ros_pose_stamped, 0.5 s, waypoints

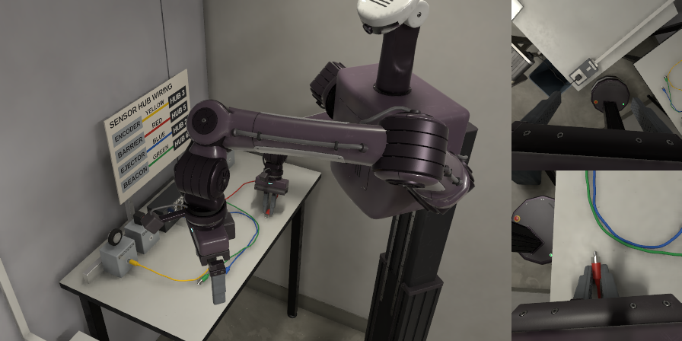R 162 -457 16, 21 27 -94, 78 -62 0, 13. L 527 227 500, 0 0 -100, 0 -100 0, 110. Base. Camera 652 844 1146, -26 -78 -57, -95 32 0
right_pose: {position: {x: 0.1622, y: -0.4566, z: 0.0163}, orientation: {x: -0.887, y: -0.427, z: -0.157, w: 0.077}}
right_gripper: {position: 0.0125}
left_pose: {position: {x: 0.5272, y: 0.2267, z: 0.5000}, orientation: {x: -1.000, y: 0.000, z: 0.001, w: 0.000}}
left_gripper: {position: 0.1100}
base: {forward: 0.0000, left: 0.0000, turn_left: 0.000}

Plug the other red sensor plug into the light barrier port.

right_pose: {position: {x: 0.2240, y: -0.4380, z: 0.1417}, orientation: {x: -0.960, y: -0.221, z: -0.168, w: 0.040}}
right_gripper: {position: 0.0000}
left_pose: {position: {x: 0.5270, y: 0.2273, z: 0.4999}, orientation: {x: -1.000, y: 0.000, z: 0.000, w: 0.000}}
base: {forward: 0.0002, left: -0.0001, turn_left: 0.000}
